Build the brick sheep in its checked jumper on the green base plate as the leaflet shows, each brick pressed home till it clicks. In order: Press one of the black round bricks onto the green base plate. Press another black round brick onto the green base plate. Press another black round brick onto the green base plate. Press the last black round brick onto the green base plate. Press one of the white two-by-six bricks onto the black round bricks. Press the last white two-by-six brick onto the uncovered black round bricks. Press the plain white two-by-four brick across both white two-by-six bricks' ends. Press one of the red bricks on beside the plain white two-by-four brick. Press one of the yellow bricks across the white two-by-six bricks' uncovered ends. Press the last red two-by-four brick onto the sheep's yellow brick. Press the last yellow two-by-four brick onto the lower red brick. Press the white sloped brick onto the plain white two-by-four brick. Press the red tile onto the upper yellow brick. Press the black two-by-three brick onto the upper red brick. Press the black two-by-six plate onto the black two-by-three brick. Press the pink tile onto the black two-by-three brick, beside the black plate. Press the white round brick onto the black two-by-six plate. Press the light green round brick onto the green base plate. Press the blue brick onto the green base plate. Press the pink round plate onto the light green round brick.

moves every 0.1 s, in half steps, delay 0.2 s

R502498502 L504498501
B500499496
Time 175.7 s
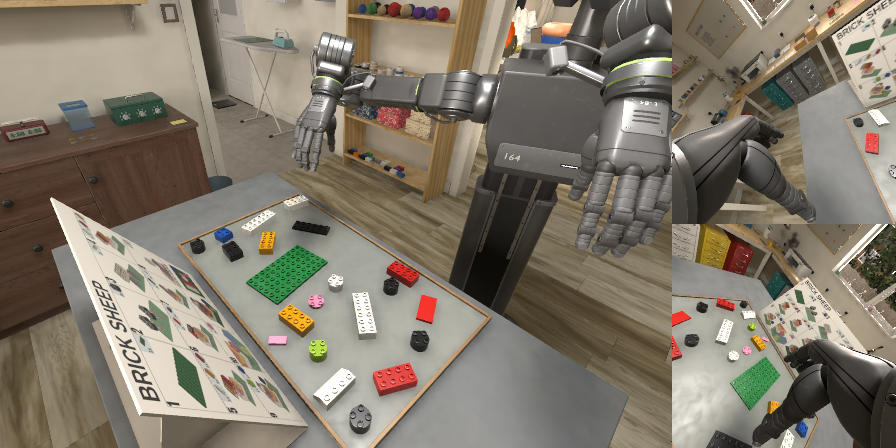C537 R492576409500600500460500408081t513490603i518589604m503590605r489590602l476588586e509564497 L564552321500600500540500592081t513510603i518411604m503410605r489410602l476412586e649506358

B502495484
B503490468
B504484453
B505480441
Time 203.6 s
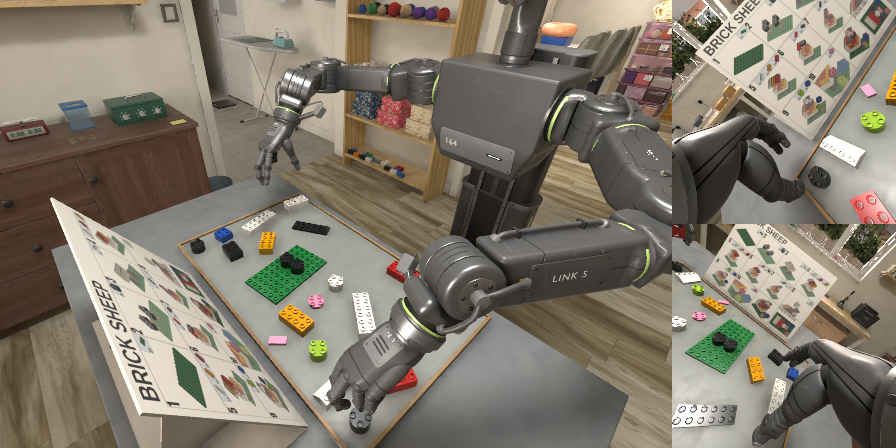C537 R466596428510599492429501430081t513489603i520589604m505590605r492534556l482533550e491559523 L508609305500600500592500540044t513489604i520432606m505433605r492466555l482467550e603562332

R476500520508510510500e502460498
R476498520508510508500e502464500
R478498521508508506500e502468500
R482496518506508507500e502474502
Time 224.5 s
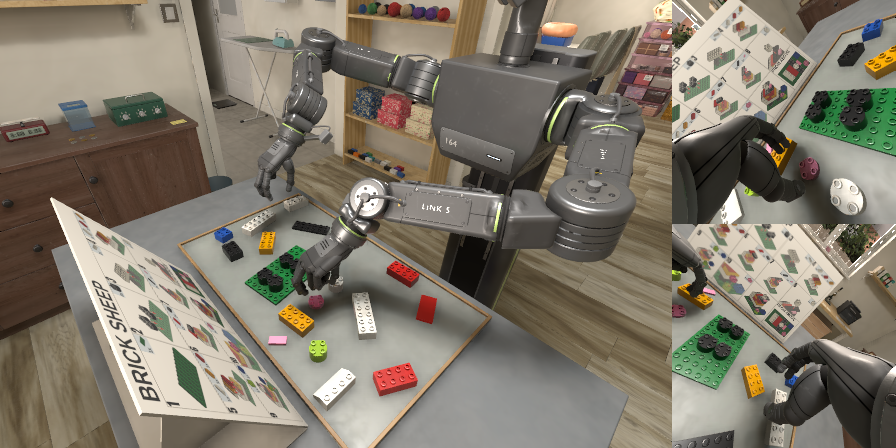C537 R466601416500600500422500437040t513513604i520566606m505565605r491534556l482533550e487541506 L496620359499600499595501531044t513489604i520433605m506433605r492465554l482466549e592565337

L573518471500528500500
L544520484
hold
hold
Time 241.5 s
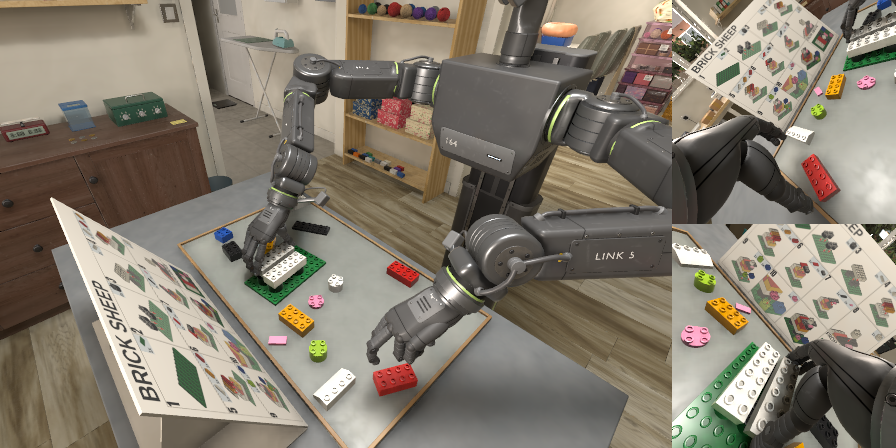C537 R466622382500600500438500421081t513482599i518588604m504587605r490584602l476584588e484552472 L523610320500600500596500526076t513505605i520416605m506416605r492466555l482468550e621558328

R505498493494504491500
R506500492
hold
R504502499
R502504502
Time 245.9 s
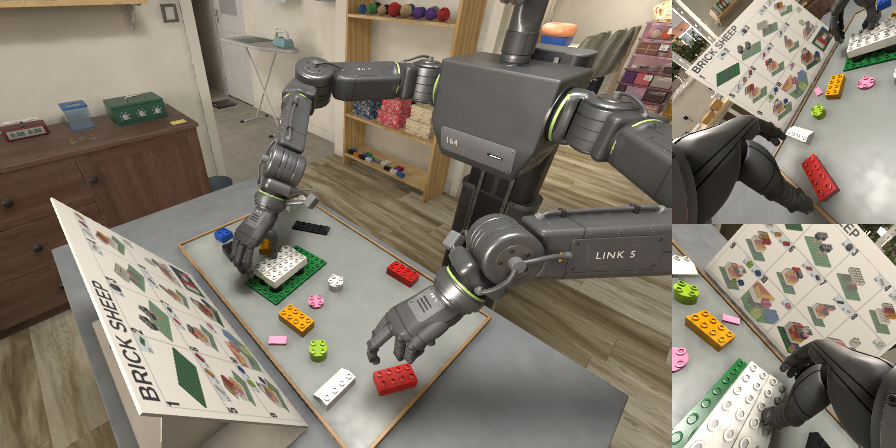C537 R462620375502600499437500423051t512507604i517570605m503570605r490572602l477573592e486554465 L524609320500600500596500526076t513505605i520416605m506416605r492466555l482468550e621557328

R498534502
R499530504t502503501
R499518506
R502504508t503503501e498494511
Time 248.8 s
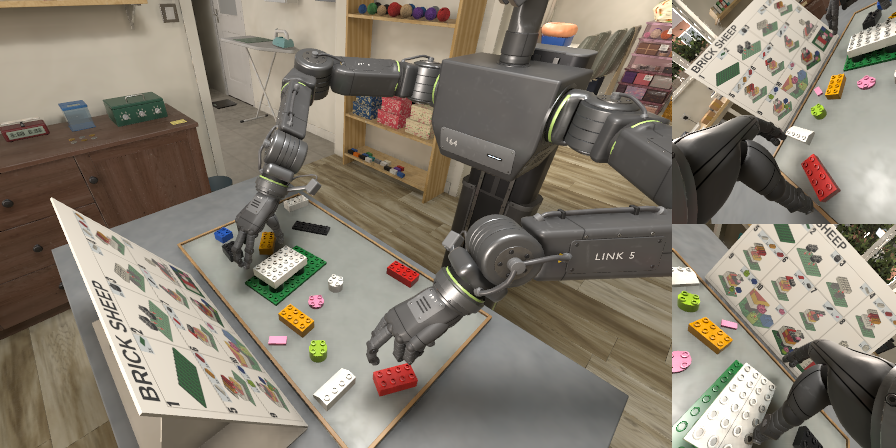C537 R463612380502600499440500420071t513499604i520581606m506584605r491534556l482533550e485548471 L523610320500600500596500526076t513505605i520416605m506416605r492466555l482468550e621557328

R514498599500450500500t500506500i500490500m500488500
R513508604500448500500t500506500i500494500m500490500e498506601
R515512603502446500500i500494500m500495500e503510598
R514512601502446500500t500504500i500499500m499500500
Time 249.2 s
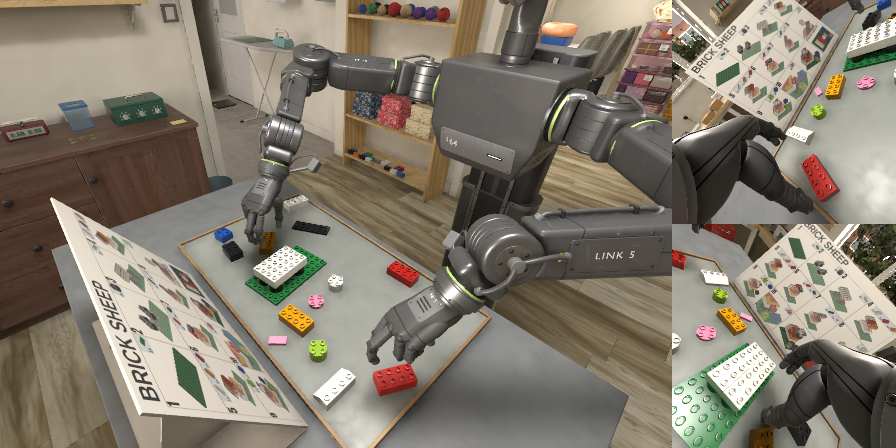C537 R465611395501600499462500408048t513509605i520570605m506570605r491534556l482533550e483548487 L523610320500600500597500526076t513505605i520416605m506416605r492466555l482468550e621557328

R516512601500446500500t500509499i500497500m500498499r500500499l500500499
R514512601500446500500t500502500i500499500m500498500r500500499
R515514603500446500500t500498500r501500500l501500500
R515514603500446500500r500500501
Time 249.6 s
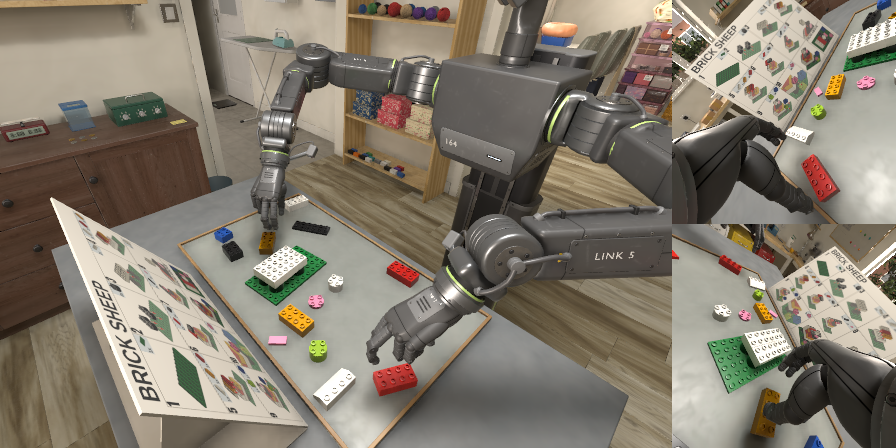C537 R466613409501600500486500401040t513515604i520568605m505568605r491534555l482533550e485551503 L523610320500600500597500526076t513505605i520416605m506416605r492466555l482468550e621558328

R514514601500446500500
R514514601500446500500
R514512601502446500500
R514512601500446500500
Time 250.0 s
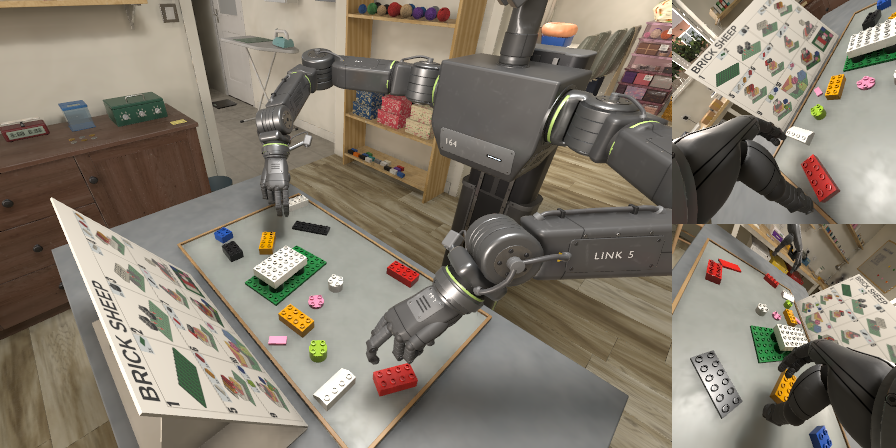C537 R468615424500600500514500401044t513511604i520568605m505567605r492534556l483533550e488555515 L523610320500600500597500526076t513505605i520416605m506416605r492466555l482468550e621558328

R515514603500446500500
R514518601500446500500
R514522597500448500500
R512526581502456500500
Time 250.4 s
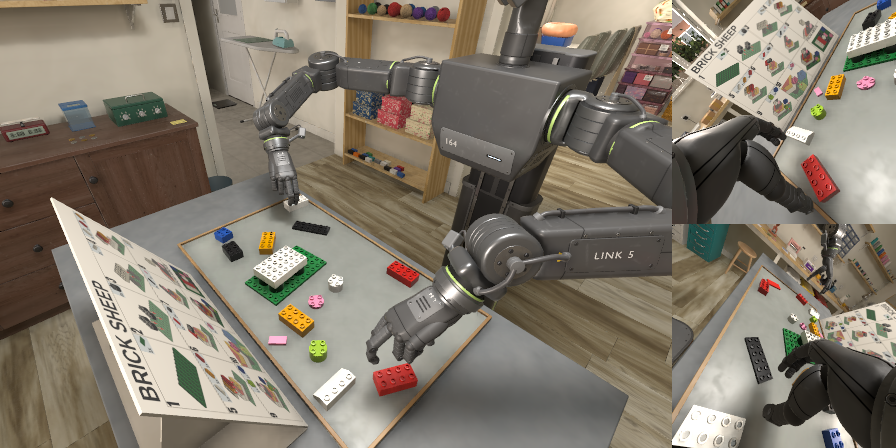C537 R470617440499600499541500409044t513511604i520568605m505567605r492534556l482533550e492558524 L523610320500600500597500526076t513505605i520416605m506416605r492466555l482468550e621558328

R510530563502466498500e507502513
R507524539
hold
R504504507500496500500
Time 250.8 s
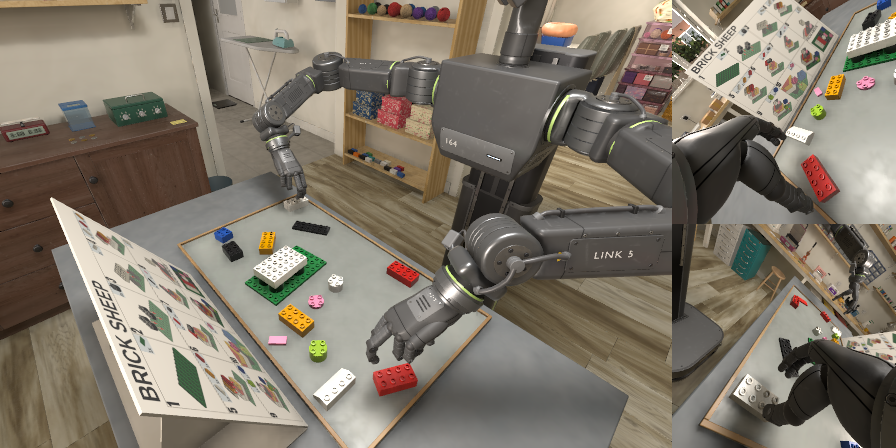C537 R471621451500600500559500419044t513511604i520568605m505567605r492534556l482533550e494559528 L523610321500600500596500526076t513505605i520416605m506416605r492466555l482468550e621558328

hold
hold
hold
R502508500
R502516500
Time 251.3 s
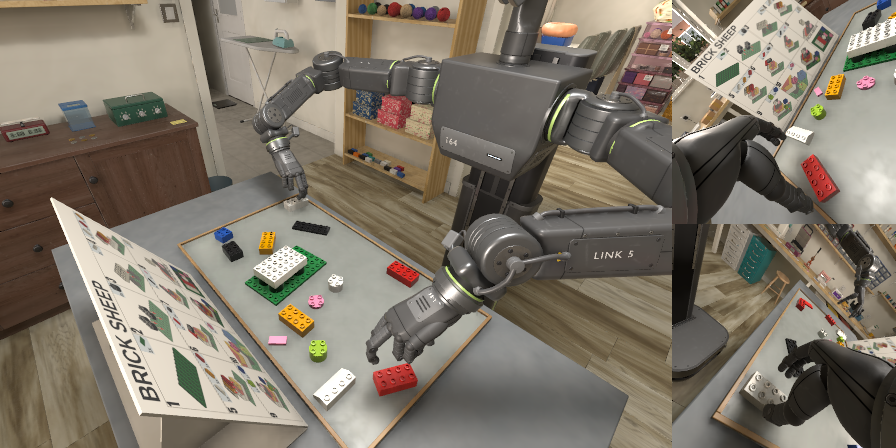C537 R471622452500600500560500420044t513511604i520568605m505567605r492534556l482533550e495559528 L523610320500600500596500526076t513505605i520416605m506416605r492466555l482468550e621557328

R500524500
R500528500
R500528500
R502528500t500503500i500497500m500497500
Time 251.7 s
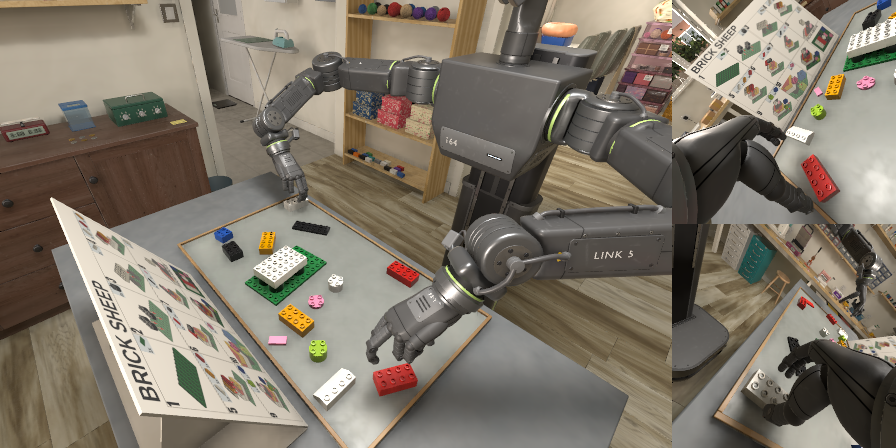C537 R471626452500600500560500420044t513511604i520568605m505567605r492534556l482533550e494560527 L523610320500600500596500526076t513505605i520416605m506416605r492466555l482468550e621557328

R502524500t500505500i500495500m500495500
R502518500i500495500m500495500
Rt500505500i500495500m500495500
R502504500t500504500i500495500m500495500
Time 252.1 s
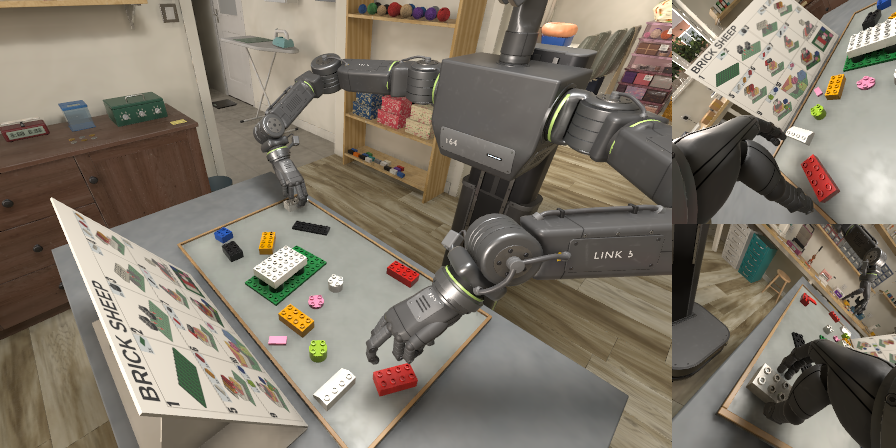C537 R471630451500600500560500420036t513515604i520563605m505563605r492534556l482533550e494561526 L523610320500600500596500526076t513505605i520416605m506416605r492466555l482468550e621557328

Rt500504500i500495500m500495500
Rt500504500i500495500m500495500
Rt500503500i500499500m500499500
R502496500t500509498i499497499m500497498r500500498l500500499
R502480498500502500500t501516496i499494498m500494497l500500498
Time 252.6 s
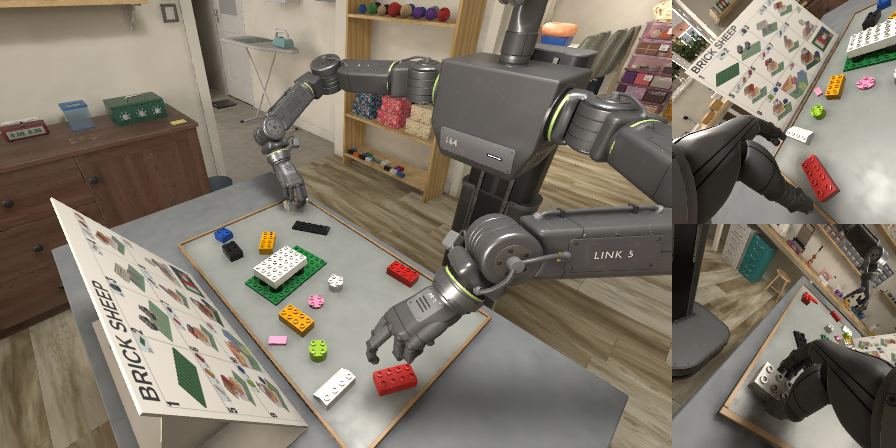C537 R471630451500600500560500420029t513517605i520558606m505558606r492534556l482533550e493561526 L523610320500600500596500526076t513505605i520416605m506416605r492466555l482468550e621557328

R502460489500506500500t501517496i499493498m500493497r500500497
R500440471500520502500t501516496i499491498m499491498l501500498
R499434449500534500500r500500498l501500498
R497442425500546500500t501516496r500500498
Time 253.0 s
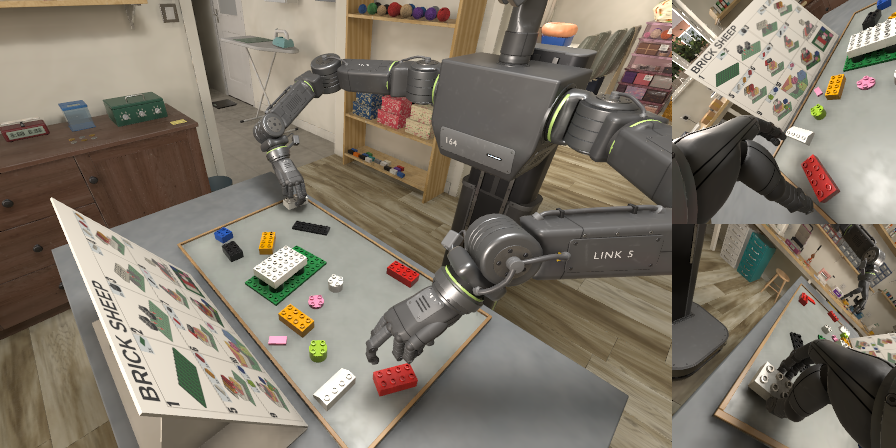C537 R471626450500600500557500418027t513519604i520559605m505558605r492534553l482533548e494560527 L523610321500600500596500526076t513505605i520416605m506416605r492466555l482468550e621557328

R496456407500552500500m500492497r500500498l500500498
R493472397500554500500e472482449 Le496500499
R494482393500554500500r500500498l500500498
R494486391498554500500
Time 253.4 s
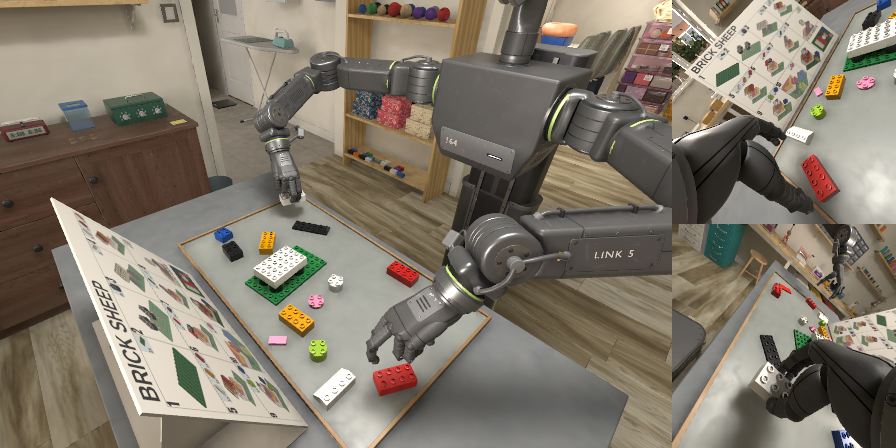C537 R470618435500600501531501405027t513519604i520558605m505558605r492533551l482533546e491558523 L523610320500600500596500526076t513505605i520416605m506416605r492466555l482468550e621557328

R494488391498554502500
R494490391498554502500r500501498l500501499
R494490389498554502500
R494490389498556502500e476470403
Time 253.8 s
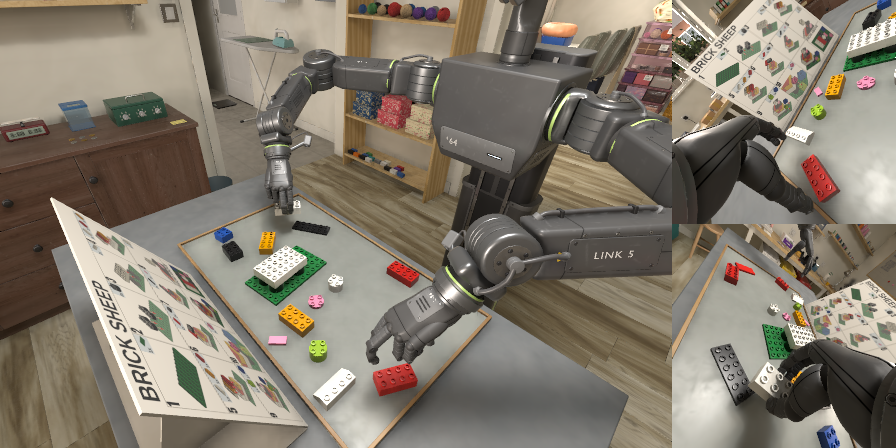C537 R469616420500600501507501400027t513519604i520558605m505558605r492533549l482533544e487555512 L523610320500600500596500526076t513505605i520416605m506416605r492466555l482468550e621557328

R492490389498556502500e480466394
R492488391498556502500
R492488391498554502500
R492488391498554502500
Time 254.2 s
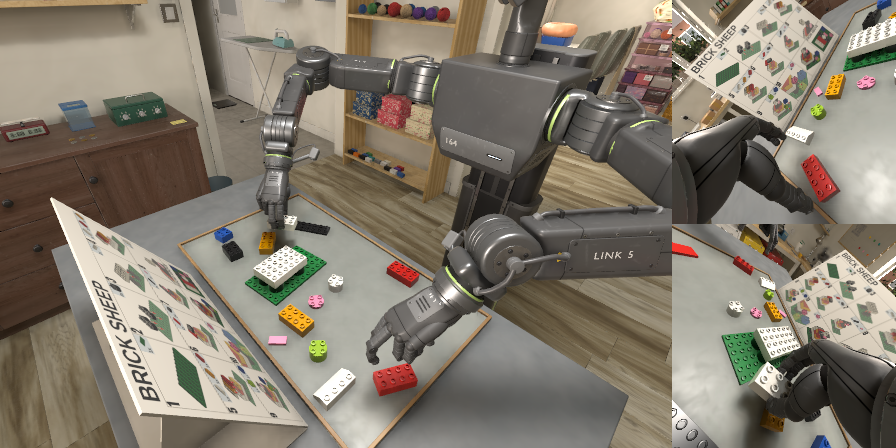C537 R467615403501600501478501403027t513519604i520558605m505558605r492534548l482534544e484550497 L523610320500600500596500526076t513505605i520416605m506416605r492466555l482468550e621558328

R492490389498554502500
R492494391498554502500
R493500395498550502500
R495512413498536502500
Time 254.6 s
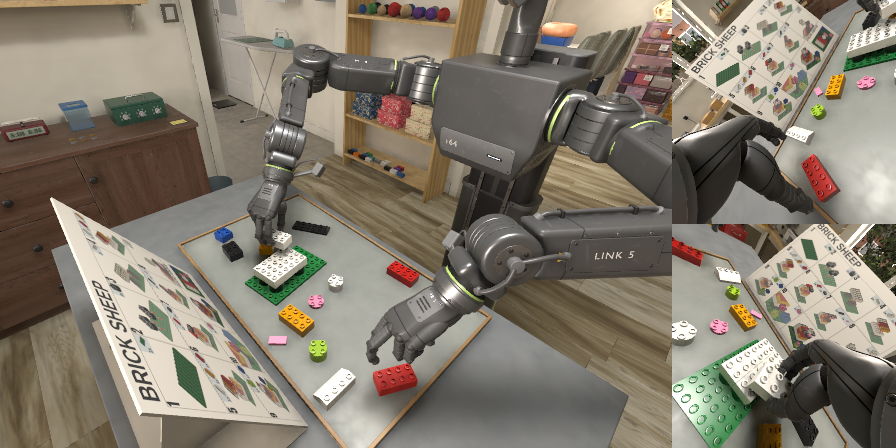C537 R466614386501600501451501413027t513519604i520558605m505558605r492534548l482534544e484548479 L523610320500600500596500526076t513505605i520416605m506416605r492466555l482468550e621558328

R496520435
R498520462
hold
R501504496
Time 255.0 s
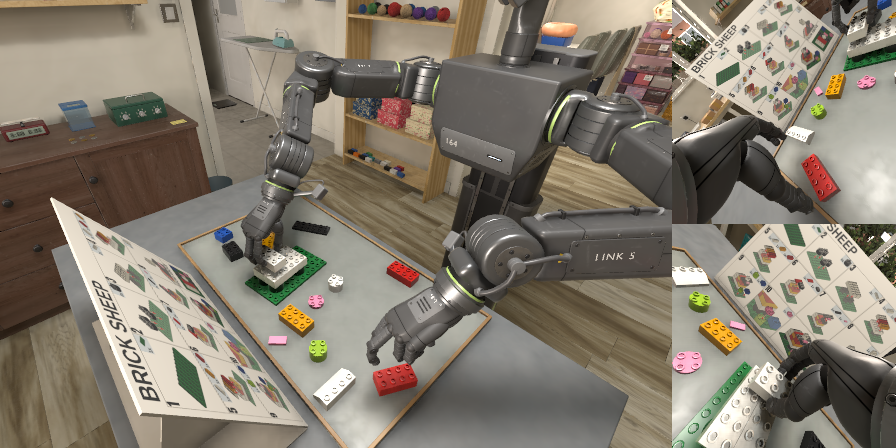C537 R465616373500600500438501421027t513519604i520558605m505558605r492534548l482534544e486551465 L523610320500600500596500526076t513505605i520416605m506416605r492466555l482468550e621558328

hold
hold
R500500502500498500500
R500502502500496500500
R500506502
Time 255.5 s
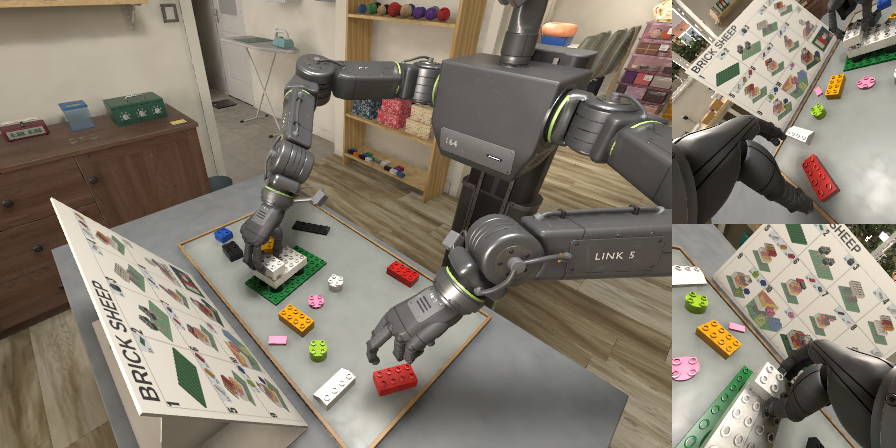C537 R465617373500600500438500421027t513519604i520558605m505558605r492534548l482534544e486551464 L523610320500600500596500526076t513505605i520416605m506416605r492466555l482468550e621558328

R501508504
R501510504
R500510502
hold
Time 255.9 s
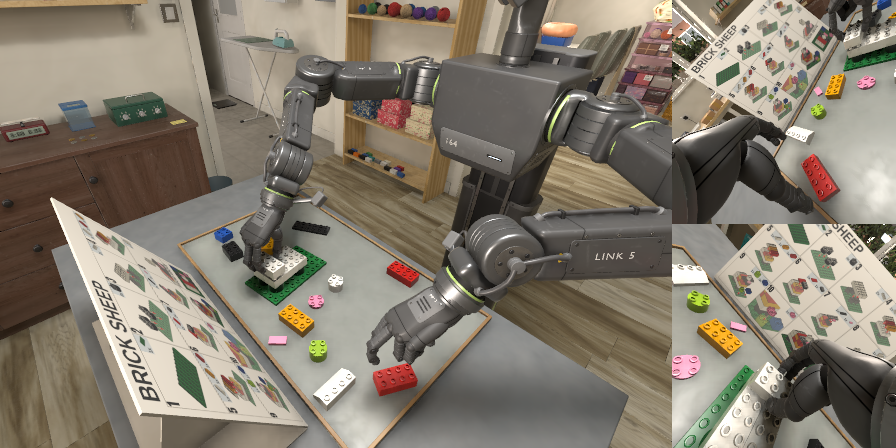C537 R465618373500600500439500420027t513519604i520558605m505558605r492534548l482534544e486552464 L523610320500600500596500526076t513505605i520416605m506416605r492466555l482468550e621558328

hold
hold
hold
R502500502t500509498i500496499m500496499
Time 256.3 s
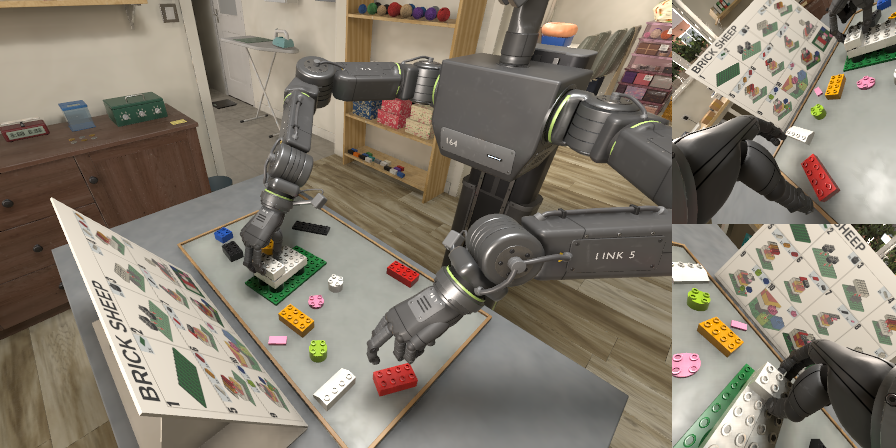C537 R465618373500600500439500420028t513518604i520558605m505558605r492534548l482534544e486552464 L523610320500600500596500526076t513505605i520416605m506416605r492466555l482468550e621558328

R502498502t500501500i500501500m500500501
Rt500499500m500501500
Rt500499500i500502500m500502500
R501498504t500498500i500502500m500502499
R501494504t500498500i500503500m500503500
R501482504t500496500i500505500m500506500r500500502l500500501e502486498
R500466500t500497500r500500503l501498502
R491460486l500499504
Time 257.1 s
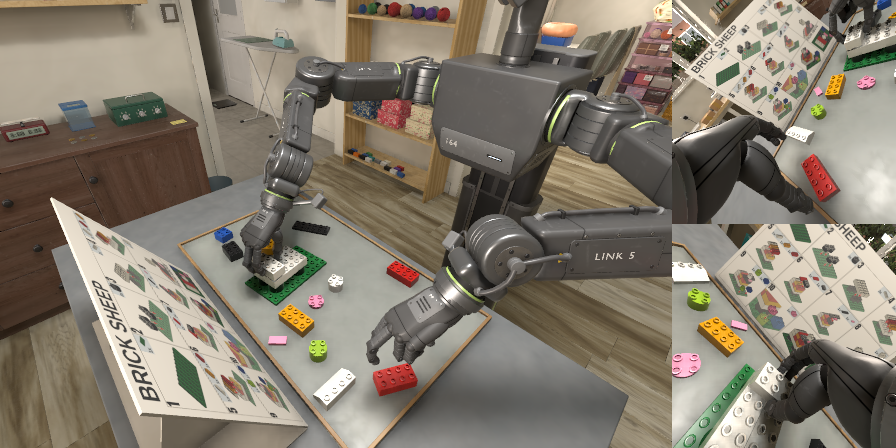C537 R465618373500600500439500420034t512515604i520562605m505561605r492534548l482534544e486552464 L523610320500600500596500526076t513505605i520416605m506416605r492466555l482468550e621558328

R481464471r500500505
R478486468l500500502
R480508474r500500504l500500501
R488524484l500500501
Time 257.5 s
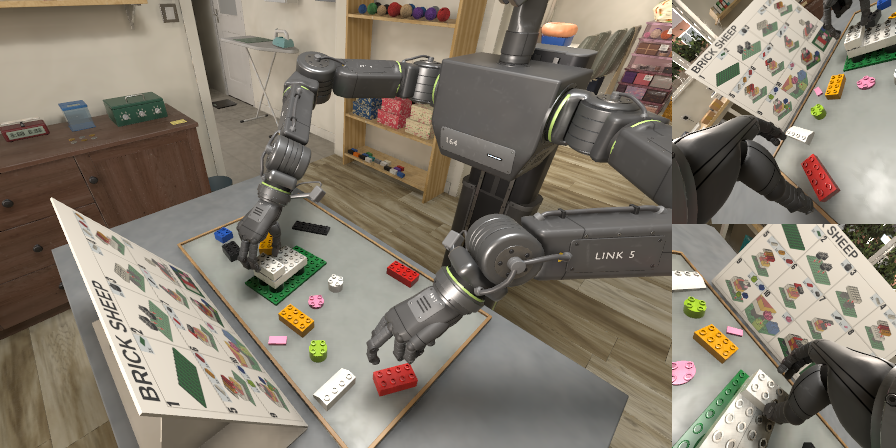C537 R463613370500600500439500420040t512513604i520565605m505566605r492534553l482533548e487550461 L524610320500600500596500526076t513505605i520416605m506416605r492466555l482468550e621557328

R492530494l500500502
R498530498
R500532500t500502500
R498536500
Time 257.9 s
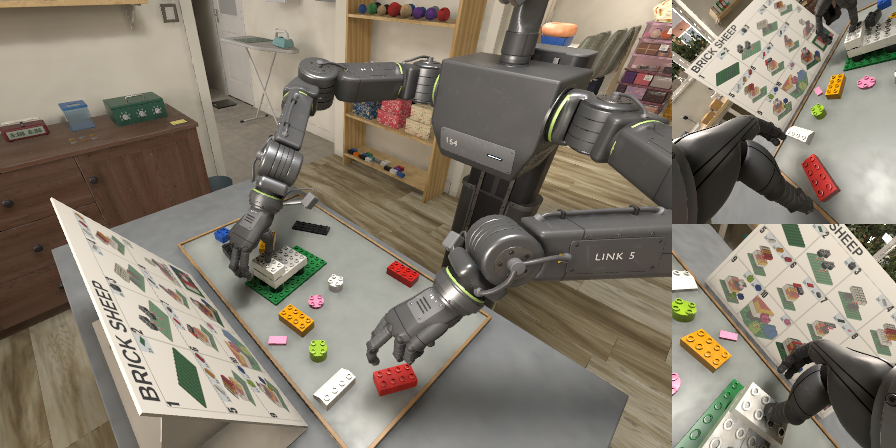C537 R461615367500600500439500420042t512511604i520565605m505566605r492534556l482532549e488552458 L524610320500600500596500526076t513505605i520416605m506416605r492466555l482468550e621557328

R496536499
R496536501t502503501
R497532503t503504501
R499520506
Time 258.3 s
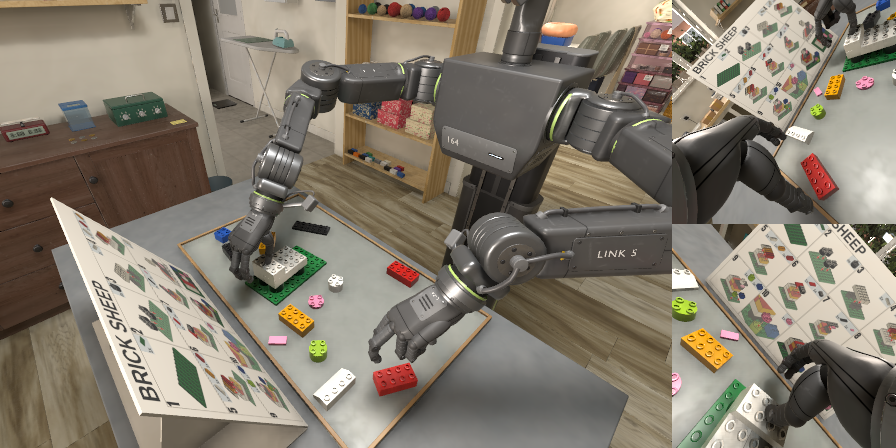C537 R461616367501600501439501420042t511511604i520565605m505566605r492534556l482532550e489554457 L524609321500600500597500526076t513505605i520416605m506416605r492466555l482468550e621558328

R500504508
R502488510t504504501
R502472510t504504501e496474517
R504462509
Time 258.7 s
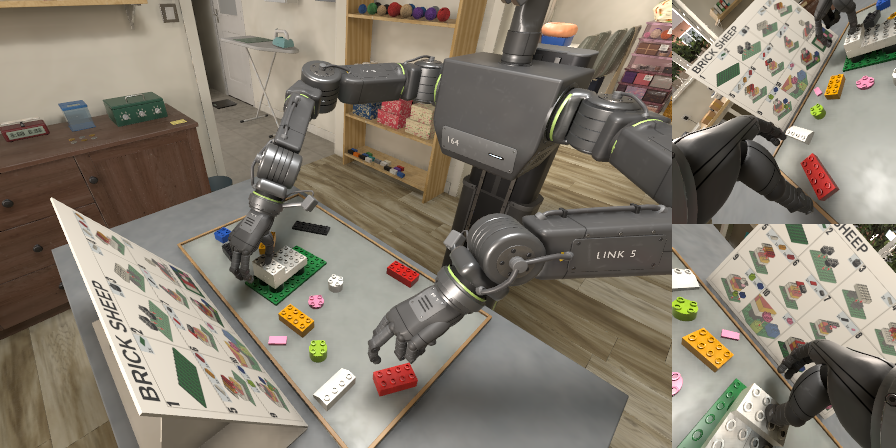C537 R462616367501600502440502420040t511513604i520565605m505566605r492534556l482532550e488553458 L524610320500600500597500526076t513505605i520416605m506416605r492466555l482468550e620558328

R506460509t501501500
R508470506t499498500
Rt498497500
hold
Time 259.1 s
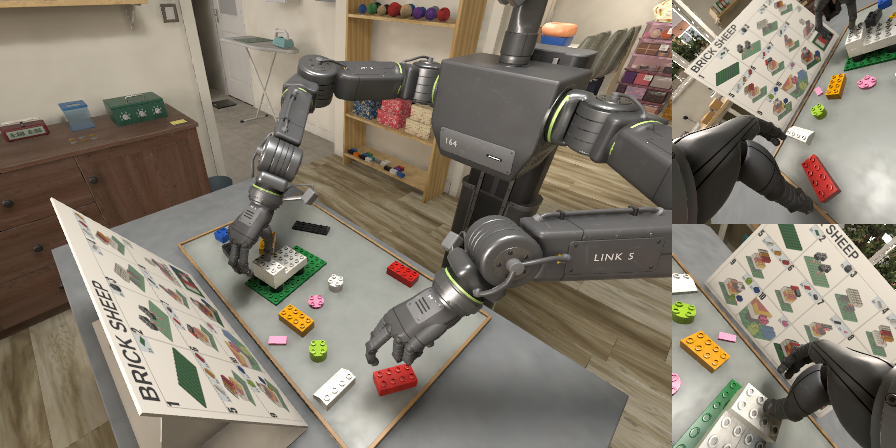C537 R462611368500600500439500420038t514515605i520565605m505566605r492534556l482532550e488549460 L524609320500600500596500526076t513505605i520416605m506416605r492466555l482468550e621557328

hold
hold
hold
hold
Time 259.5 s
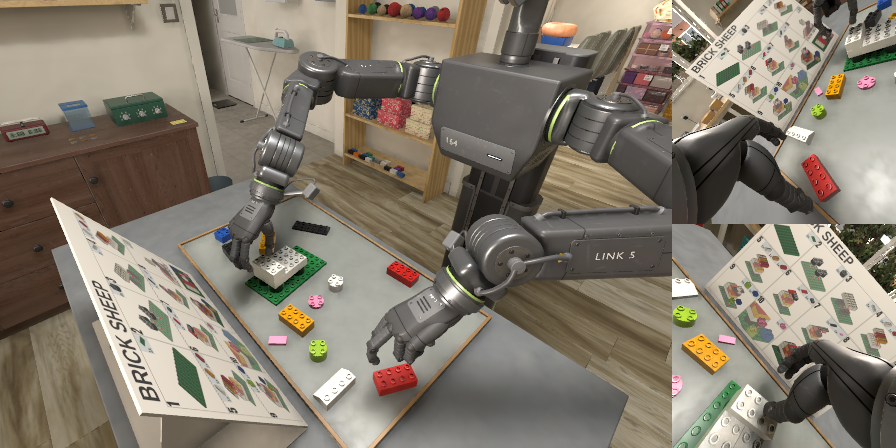C537 R462610368500600500439500420040t513513605i520565605m505566605r492534556l482532550e488549460 L523610320500600500596500526076t513505605i520416605m506416605r492466555l482468550e621558328

hold
hold
R499500504
hold
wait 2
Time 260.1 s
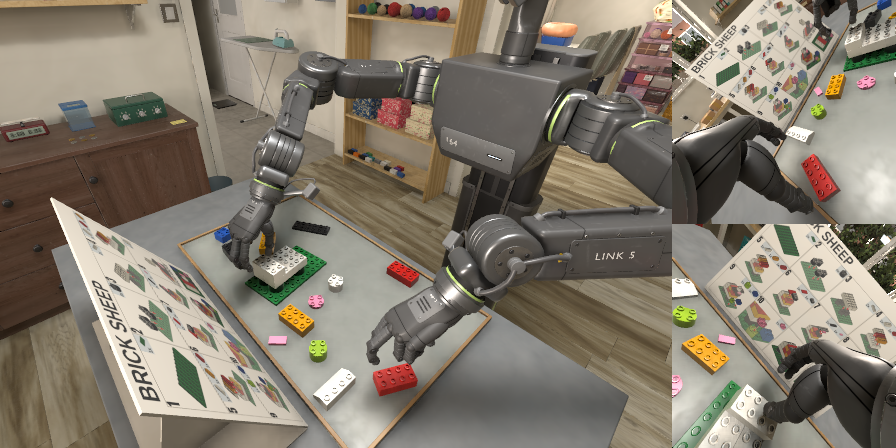C537 R462610368500600500439500420040t513513605i520565605m505566605r492534556l482532550e488549460 L523610320500600500596500526076t513505605i520416605m506416605r492466555l482468550e621557328

hold
R503488505 L500512502
R504476509t500498499i500503500m500502500 L500528502
R508460519t500492499i500508500m500508500 L500546502
R514450528t500487500i500513500m500513500 L501558504
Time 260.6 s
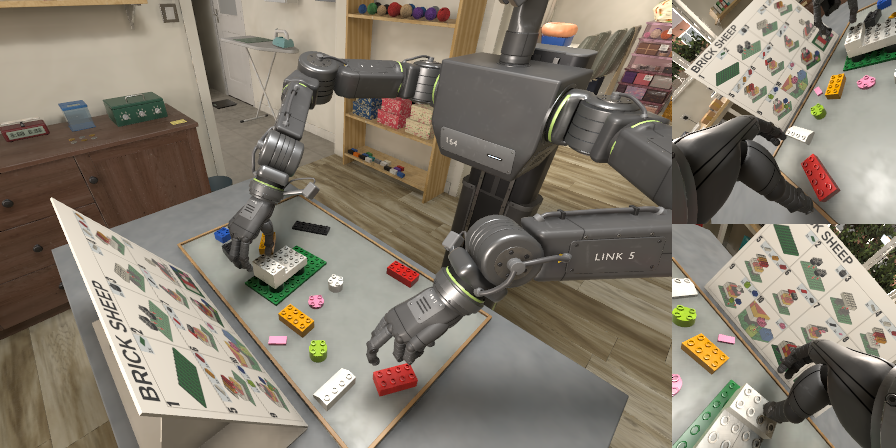C537 R462609369500600500439500420042t513512605i520567605m505567605r492534556l482532550e488548461 L523612320500600500596500526076t513505605i520416605m506416605r492466555l482468550e621558328

R522444544t500484500i500515500m500515500 L501558504
R527440557 L501550504
R535440572 L502532502
R536440580e495458577
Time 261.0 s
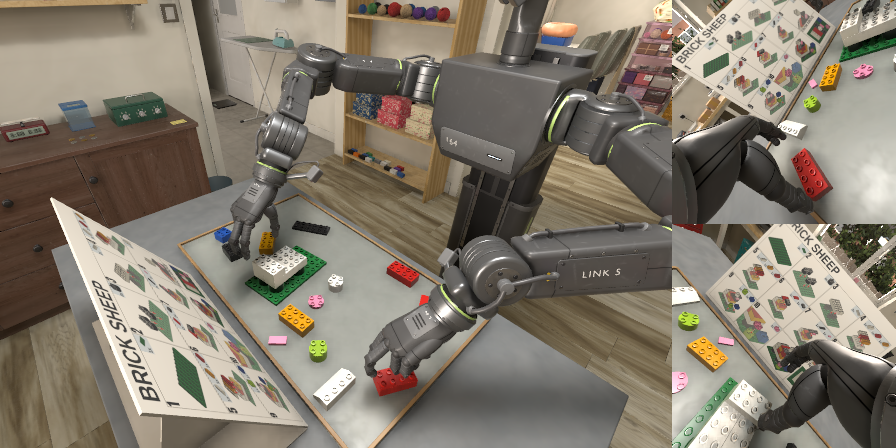C537 R465600375500600500439500421074t513496604i520583605m505583605r492534556l482532550e486544468 L523621320500600500597500526076t513505605i520416605m506416605r492466555l482468550e620562329

R539442583 L502506502e492494500
R540442585 Le492492500
R539446583
R538448580
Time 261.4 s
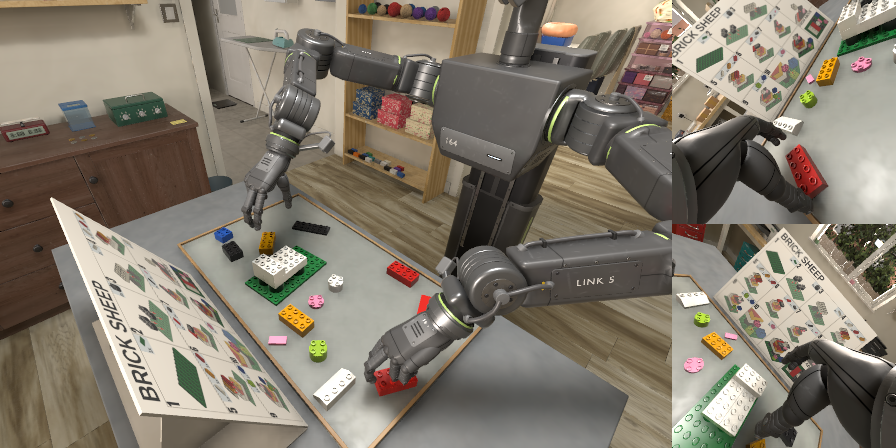C537 R470592386499600500439499421076t513495604i520583605m505583605r492534556l482532550e485538481 L523622320500600500596500526076t513505605i520416605m506416605r492466555l482468550e620562329

R537454572
R530458563
R525466550
R519476539
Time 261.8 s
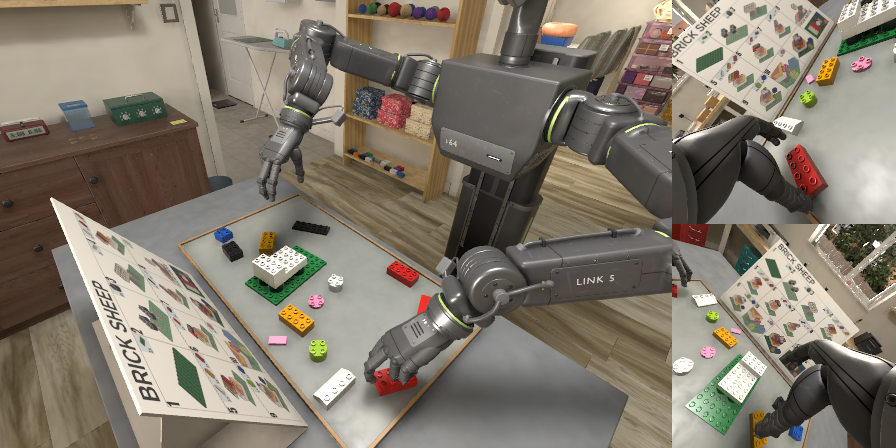C537 R475585397500600499439499420076t513495604i520583605m505583605r492534556l482532550e486535492 L523622320500600500597500526076t513505605i520416605m506416605r492466555l482468550e619562329

R512484524
hold
R503496505500500500500
R503498503
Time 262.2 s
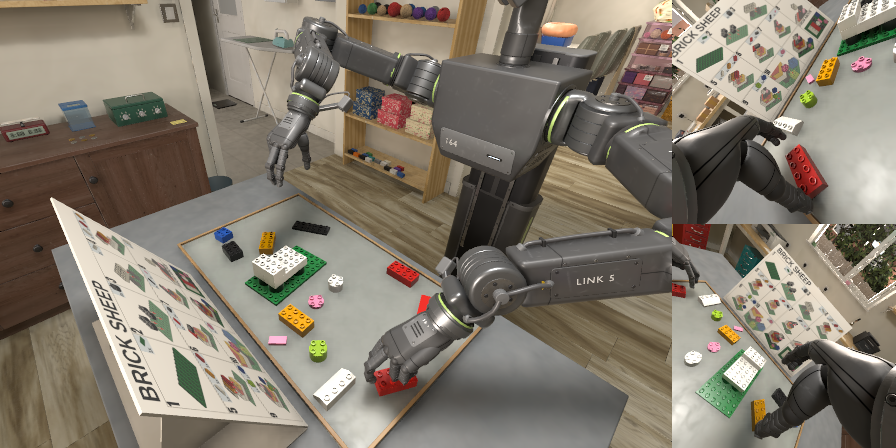C537 R477582402500600500439500420076t513495604i520583605m505583605r492534556l482532550e487534497 L523622320500600500596500526076t513505605i520416605m506416605r492466555l482468550e619562329

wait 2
L501506504
L500514502
L500524502
L502528502
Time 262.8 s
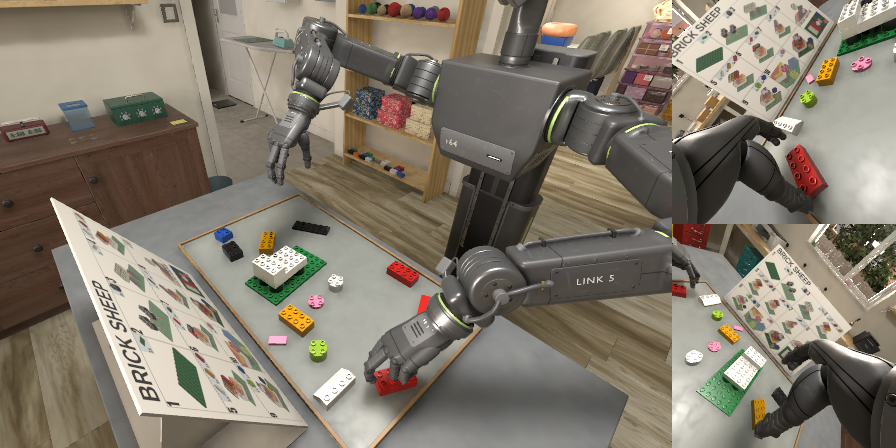C537 R477582402500600500439500420076t513495604i520583605m505583605r492534556l482532550e487534497 L523623320500600500596500526076t513505605i520416605m506416605r492466555l482468550e619562329

L502530502
L502528502t500497500i500503500m500503500
L500524502t500495500i500505500m500505500
L500518502i500505500
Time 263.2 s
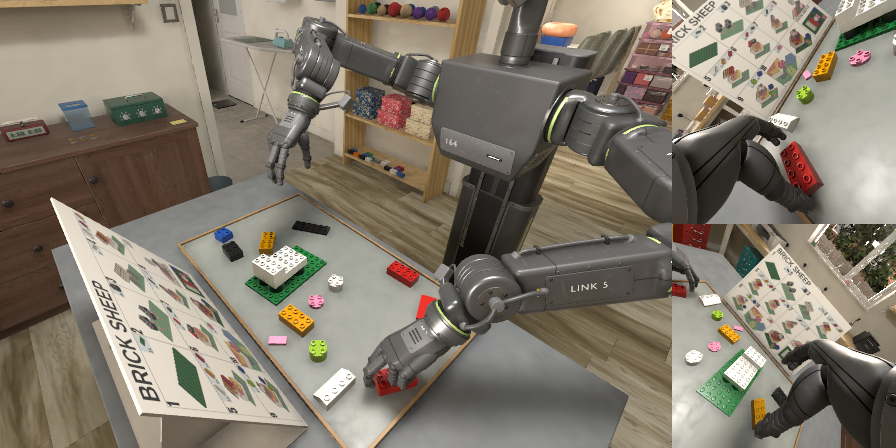C537 R477582402500600500439500420076t513495604i520583605m505583605r492534556l482532550e487534497 L523627320500600500597500526076t513505605i520417605m506416605r492466555l482468550e619564329

Lt500496500i500505500m500505500
Lt500496500i500505500m500505500
Lt500496500i500505500m500505500
Lt500501500i500501500m500505500
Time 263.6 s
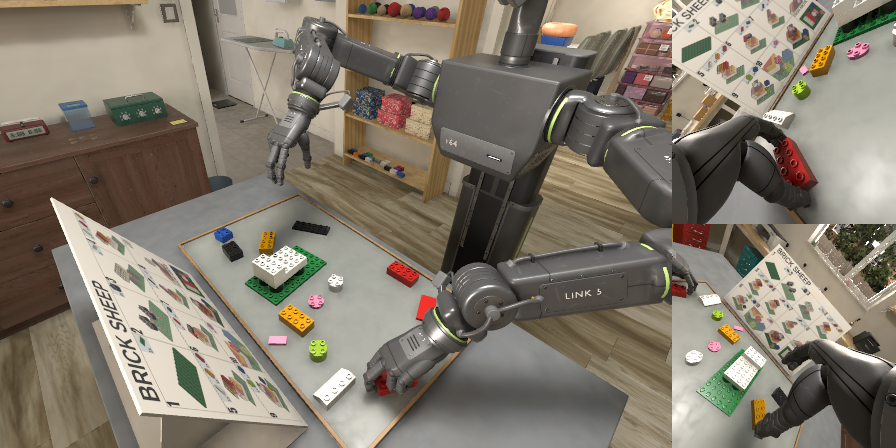C537 R477582402500600500439500420076t513495604i520583605m505583605r492534556l482532550e487534497 L523630320500600500597500526063t513499605i520424605m506423605r492466555l482468550e618565329

Lt500497500i500501500m500501500
L501496504t500489500i500504500m500503499r500500498l501499499
L497480507t500481500i499508500m499506499l501500498
L491460514500502500500m499508499r500500497l501500498
L473440535500514500500t501482499i499510500m500510499l501500498
